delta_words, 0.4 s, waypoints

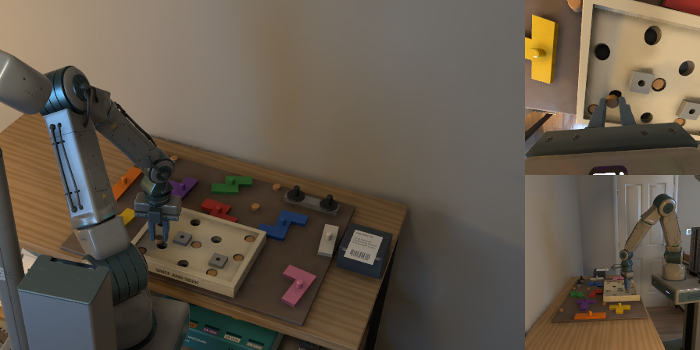R -196 1287 1455, 0 100 -1, 100 0 -9, 22. Base. Camera 1363, 3 59 80, 100 -6 0

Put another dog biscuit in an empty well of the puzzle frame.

R right 7 down 6 near 1 tipaway 0 close 4
